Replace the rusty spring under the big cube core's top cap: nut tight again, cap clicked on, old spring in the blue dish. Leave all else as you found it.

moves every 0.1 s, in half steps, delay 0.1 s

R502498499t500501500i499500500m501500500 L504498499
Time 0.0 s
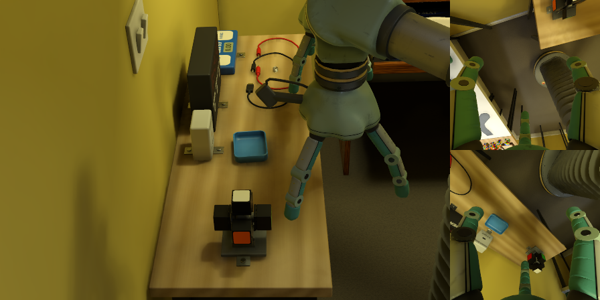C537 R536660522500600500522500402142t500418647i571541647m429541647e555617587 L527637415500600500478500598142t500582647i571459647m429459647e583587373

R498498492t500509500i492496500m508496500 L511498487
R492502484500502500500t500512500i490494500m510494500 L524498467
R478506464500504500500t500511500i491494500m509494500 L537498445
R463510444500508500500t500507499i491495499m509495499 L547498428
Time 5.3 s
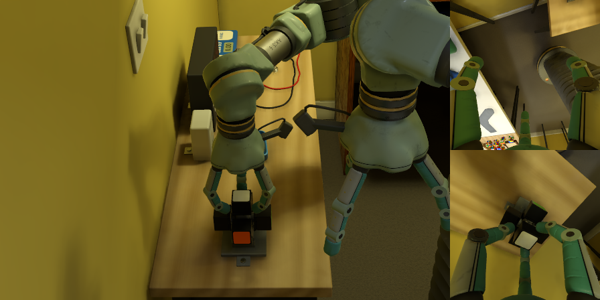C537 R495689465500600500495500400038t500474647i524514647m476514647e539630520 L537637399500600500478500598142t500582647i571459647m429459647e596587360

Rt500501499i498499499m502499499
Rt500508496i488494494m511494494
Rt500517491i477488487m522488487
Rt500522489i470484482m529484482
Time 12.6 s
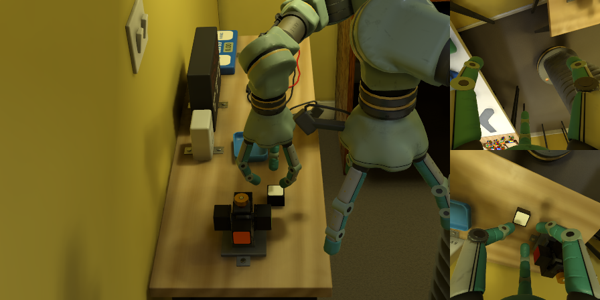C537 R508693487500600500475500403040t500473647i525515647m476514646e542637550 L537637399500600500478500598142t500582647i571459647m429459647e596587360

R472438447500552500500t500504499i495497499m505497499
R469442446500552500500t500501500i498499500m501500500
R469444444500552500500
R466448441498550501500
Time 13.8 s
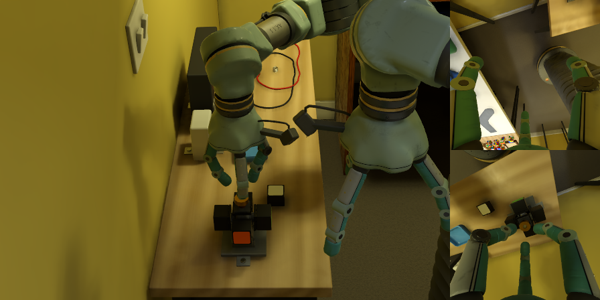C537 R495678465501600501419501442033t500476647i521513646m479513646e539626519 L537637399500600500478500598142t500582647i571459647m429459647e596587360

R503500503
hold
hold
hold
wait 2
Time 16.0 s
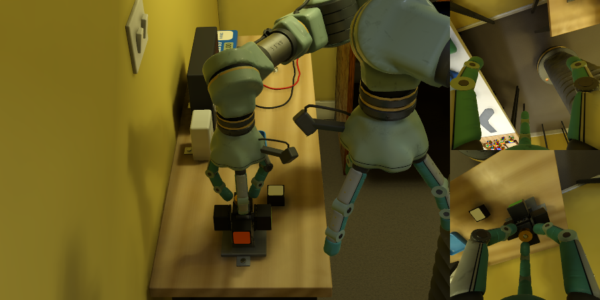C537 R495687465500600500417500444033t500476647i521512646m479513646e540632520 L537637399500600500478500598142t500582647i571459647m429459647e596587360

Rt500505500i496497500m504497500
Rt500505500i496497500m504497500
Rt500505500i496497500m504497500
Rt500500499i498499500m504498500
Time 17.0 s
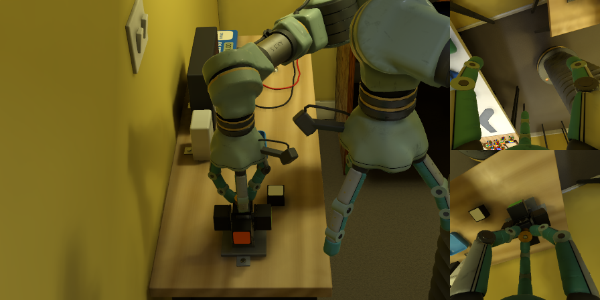C537 R495687465500600500417500444018t500483646i515508646m486509646e540632519 L537637399500600500478500598142t500582647i571459647m429459647e596587360

R503496503501466502500
R503496503500448500500
R503496503500424500500
R501496504500398500500i481487488
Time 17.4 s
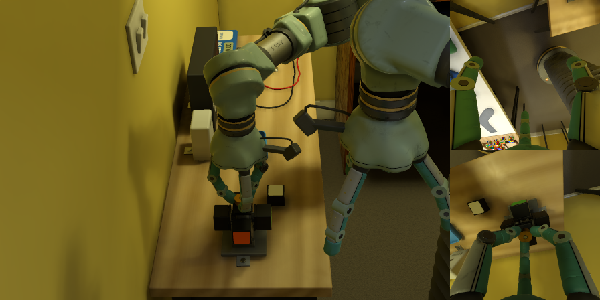C537 R495687465500600500430500429018t500484646i514510646m485508646e540632520 L537637399500600500478500598142t500582647i571459647m429459647e596587360

R503496503500378500500
R503496503500366500500
R503496503500360500500
R503496503500358500500t500516492i481486487m521490487
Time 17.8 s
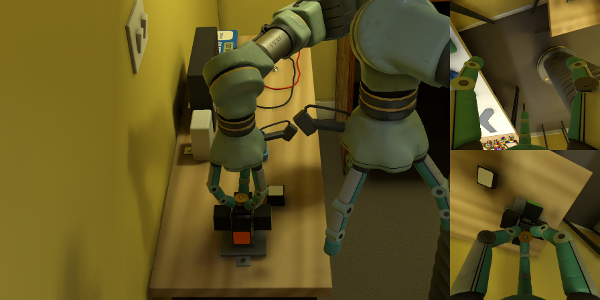C537 R495687465500600501487501401018t500484646i514510646m485508646e539629520 L537637399500600500478500598142t500582647i571459647m429459647e596587360

R503496503500358500500
R503496503500358500500
R503496503500358500500
R503494503499358498500
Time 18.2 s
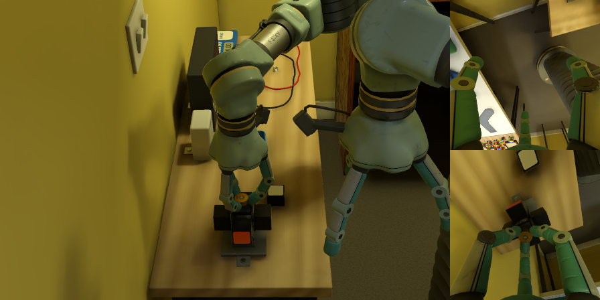C537 R495687465500600500560501420018t500484646i514509646m485508646e539625521 L537637399500600500478500598142t500582647i571459647m429459647e596587360

R503496503499358498500
R503494503500358500500
R503496503500356500500
R503496503500356500500
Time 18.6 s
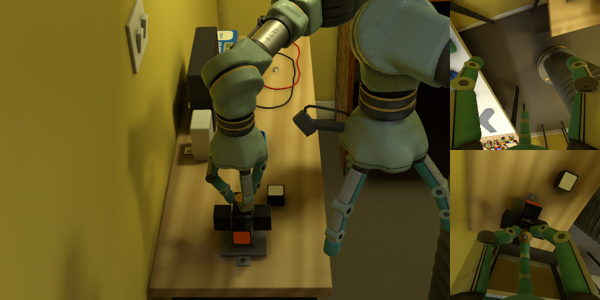C537 R495687465500600500599500485018t500484646i514509646m485508646e538622521 L537637399500600500478500598142t500582647i571459647m429459647e596587360

R503494503500358500500i482485488
R503496503500358500500
R503496503500358500500
R503496503500356500500
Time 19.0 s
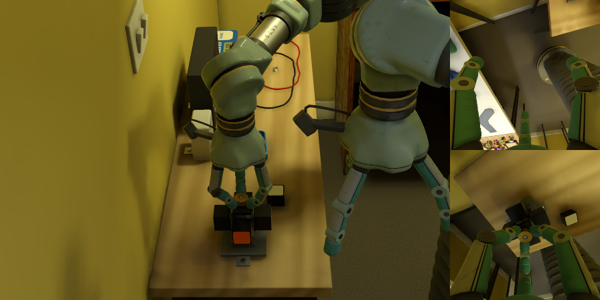C537 R495687465500600500581500559018t500484646i515508646m485508646e538619520 L537637399500600500478500598142t500582647i571459647m429459647e596587360

R503494503500356500500
R503496503500358500500
R503496503500358500500
R503496503500358500500
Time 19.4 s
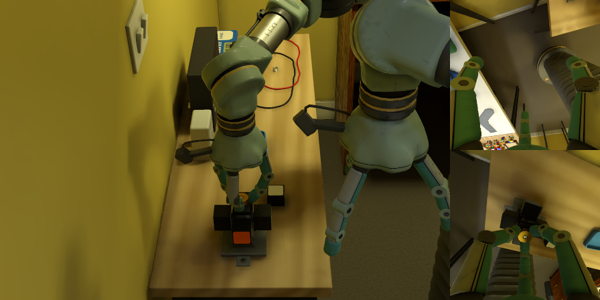C537 R495687465500600500517500599018t500483646i515508646m485508646e538616520 L537637399500600500478500598142t500582647i571459647m429459647e596587360

R501494504500358500500
R501496504500356500500
R501496504500356500500
R501496504500356500500
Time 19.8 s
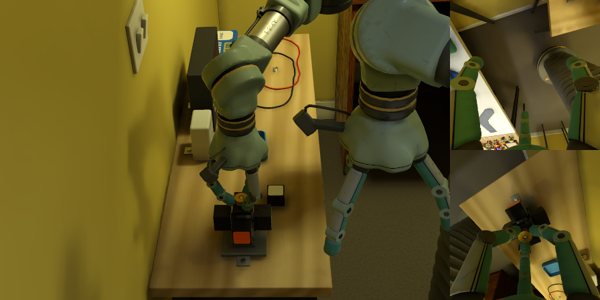C537 R495687465500600500443500582018t500483646i515508646m485508646e538614520 L537637399500600500478500598142t500582647i571459647m429459647e596587360

R501494504500358500500
R501496504500358500500e500502494
R503496503500380500500
R503496503500422500500
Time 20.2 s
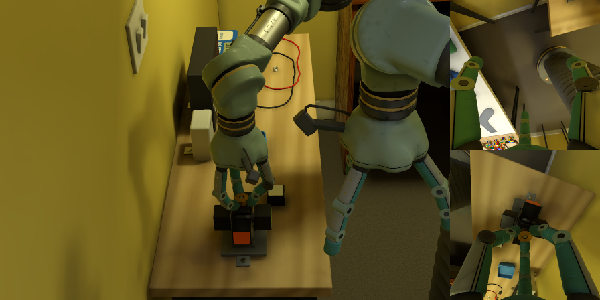C537 R495687465500600500402500518018t500483646i515508646m485508646e538613519 L537637399500600500478500598142t500582647i571459647m429459647e596587360

hold
hold
hold
hold
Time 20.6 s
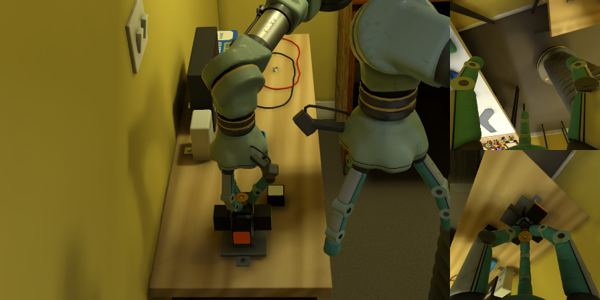C537 R495687465500600500400500494018t500483646i515508646m486508646e538613519 L537637399500600500478500598142t500582647i571459647m429459647e596587360

hold
Rt500509496i490493494m511495494
Rt500499500i499500500m501500500
R503496503500502500500t500499500i501501500m499501500
R503496503500510500500t500498500i502501500m498501500
R503496503500548500500t500497500i503501500m497502500
R503498503498590501500
R503498503498624501500m499501500
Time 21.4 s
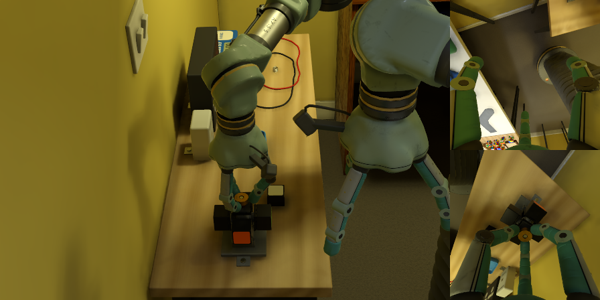C537 R495687465500600501400500501024t500480647i518510647m483510646e538613519 L537637399500600500478500598142t500582647i571459647m429459647e596587360

R503498503500640500500t500499500i501501500m499501500
R503498503500646500500t500499500
R502496501500648500500t500499500m499501500
R502496501500648500500i500501500m499500500
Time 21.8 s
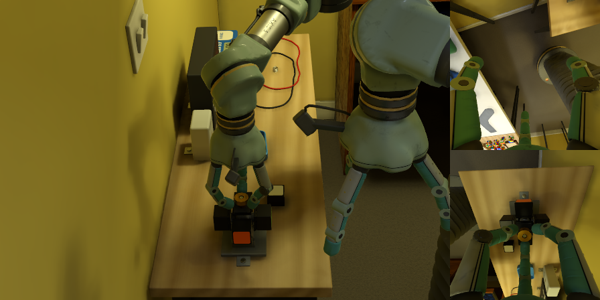C537 R495687465500600500424500565028t500478647i520511647m481511646e538614520 L537637399500600500478500598142t500582647i571459647m429459647e596587360

R503498503500648500500
R503498503500648500500
R503498503500648500500e504522499
R503498503500650500500
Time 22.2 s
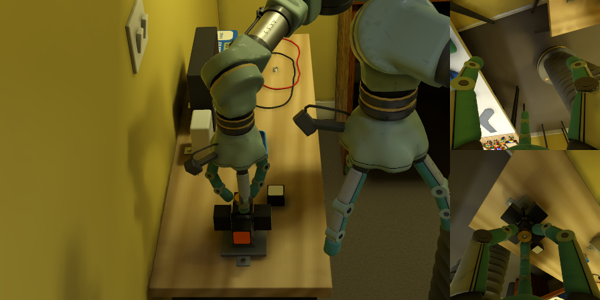C537 R495687465500600500495500600029t500477647i520511647m481511646e538615520 L537637399500600500478500598142t500582647i571459647m429459647e596587360

R503498503501650502500
R505498503500650500500
R504498501500648500500
R502496501500648500500
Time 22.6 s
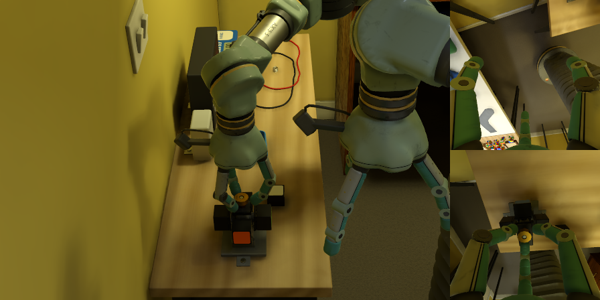C537 R495687465500600500569500572029t500477647i520511647m481511646e538618521 L537637399500600500478500598142t500582647i571459647m429459647e595587360

R503498503500648500500
R503498503500648500500
R503498503500648500500
R502496501500648500500
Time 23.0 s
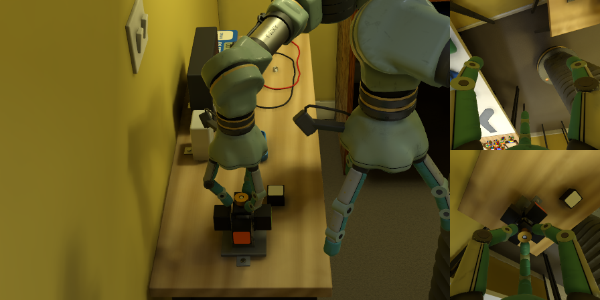C537 R495687465500600500600500500029t500477647i520511647m481511646e538620521 L537637399500600500478500598142t500582647i571459647m429459647e595587360

R503496503500650500500
R503496503500650500500e502526491
R503498503500650500500
R503498503500648500500
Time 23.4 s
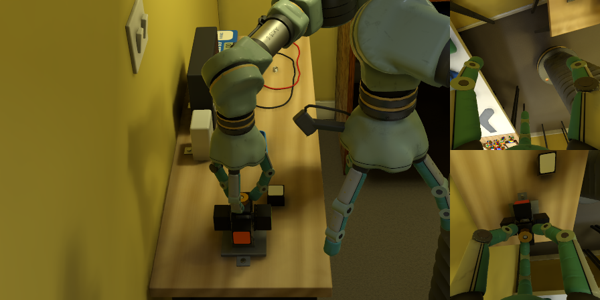C537 R495687465500600500569500427029t500477647i520511647m481511646e538623521 L537637399500600500478500598142t500582647i571459647m429459647e596587360

R503498503500648500500
R502496501500648500500
R502496501500642500500t500505500i496498500m503498500
R504498501500604500500i496497500m504498500
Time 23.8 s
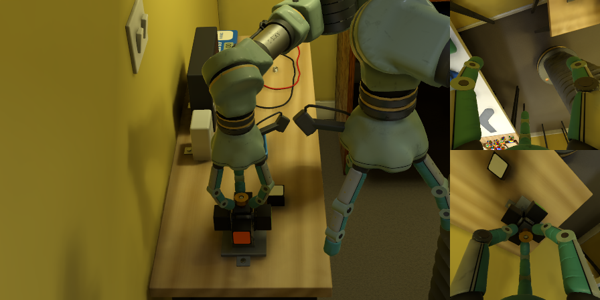C537 R495687465500600500495500400029t500477647i520511647m481511646e539626521 L537637399500600500478500598142t500582647i571459647m429459647e596587360

Rt500505500i496497500
Rt500505500i495497500m504498500
R503496503500498500500t500503499i496498499m503498499
R503496503500456500500t500507496i490495494m508494495
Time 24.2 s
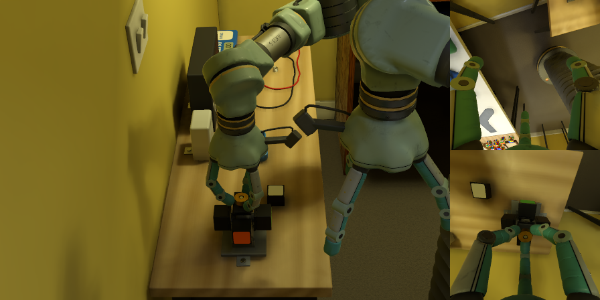C537 R495687465500600500452500412021t500482647i517509647m484510647e539628521 L537637399500600500478500598142t500582647i571459647m429459647e596587360

R501498504500410500500t500512494i484492491m514491492
R501496504500376500500t500513493i484491490m516491490
R501496504500360500500t500512494i485490491m516492491
R502496501500356500500
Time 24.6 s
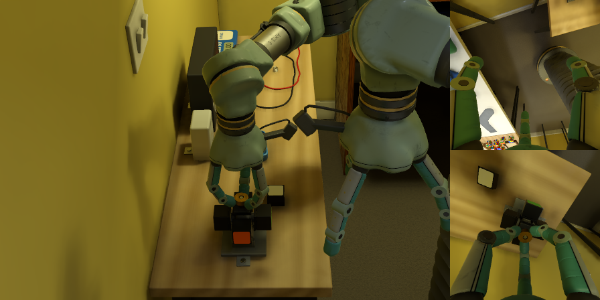C537 R495687465500600500487500401018t500484646i514509646m484508646e539626521 L537637399500600500478500598142t500582647i571459647m429459647e596588360

R502496501498354501500
R502496501498352501500m516493492
R503496503498350501500
R503496503500350500500
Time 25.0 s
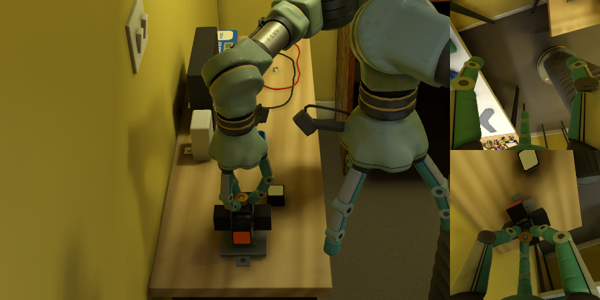C537 R495687465500600500561500421018t500484646i514509646m484508646e538623521 L537637399500600500478500598142t500582647i571459647m429459647e596587360

R503496503500350500500
R505496503500352500500t500510495i489491493m514494493e502494491
R505494503500352500500t500511495i487490492m516494492
R505496503500352500500t500512494i486490491
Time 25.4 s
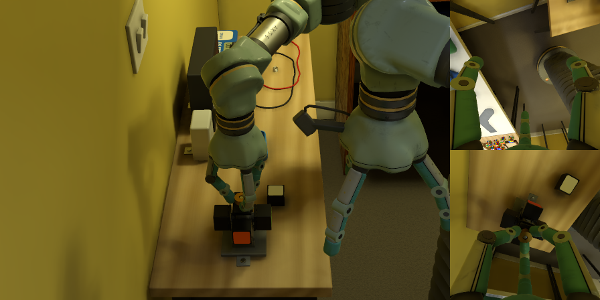C537 R495687465500600500600500491018t500484646i514509646m484508646e538620521 L537637399500600500478500598142t500582647i571459647m429459647e596587360

R505496503500350500500i486491492
R505496503500350500500m516493492
R505496503500350500500
R503496503500352500500
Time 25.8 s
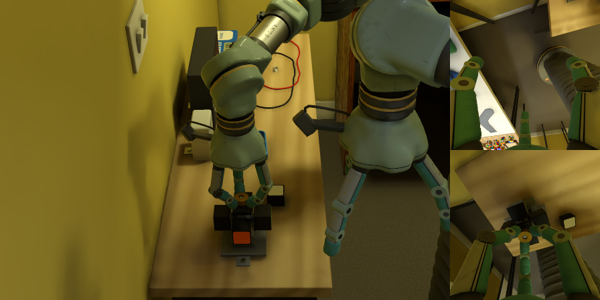C537 R495687465500600501575500566018t500483646i515508646m484508646e538618520 L537637399500600500478500598142t500582647i571459647m429459647e596587360

R503496503500352500500
R503496505500350500500
R503496505500350500500
R503496505500350500500
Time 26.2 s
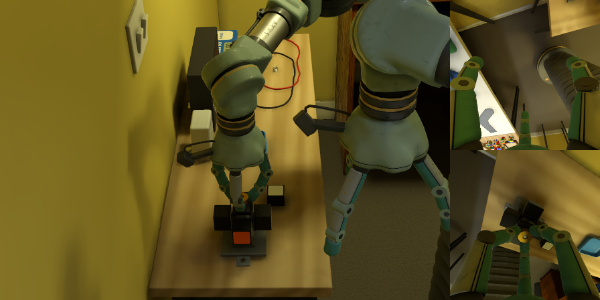C537 R495687465500600501504499600018t500483646i515508646m485508646e538616520 L537637399500600500478500598142t500582647i571459647m429459647e596587360

R503496505500352500500
R503496505500352500500
R503496505500352500500
R503496503500350500500
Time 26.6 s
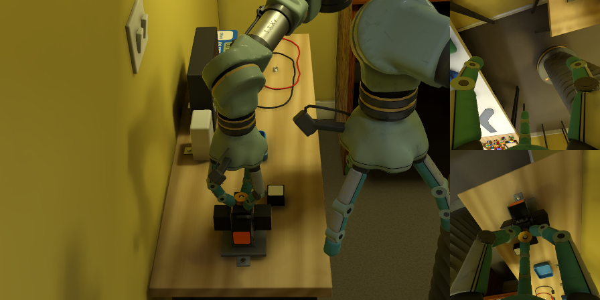C537 R495687465500600500430500572018t500483646i515508646m485508646e538614520 L537637399500600500478500598142t500582647i571459647m429459647e596587360

R501496504500358500500
R501496504500396500500
R501496504500440500500
hold
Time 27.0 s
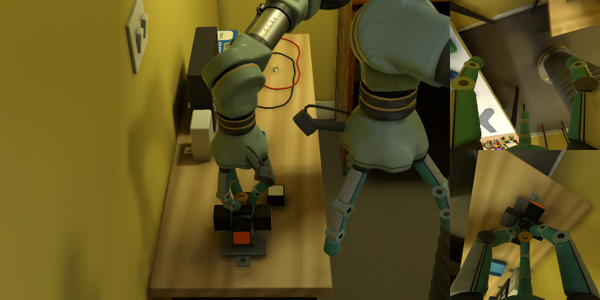C537 R495687465500600500400500505018t500483646i515508646m485508646e538612519 L537637399500600500478500598142t500582647i571459647m429459647e596587360

hold
hold
hold
Rt500509496i489493494m511495495
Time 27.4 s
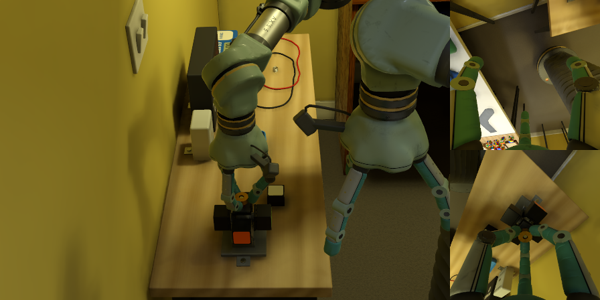C537 R495687465500600500400500493018t500483646i515508646m485508646e538612519 L537637399500600500478500598142t500582647i571459647m429459647e596587360

R503496503500502500500t500503498i496498498m504498498
Rt500499500i501500500m499500500
R503496503500510500500t500498500i502501500m498501500
R503496503500548500500t500497500i502502500m497502500e498516494
R503496503500590500500i502502500
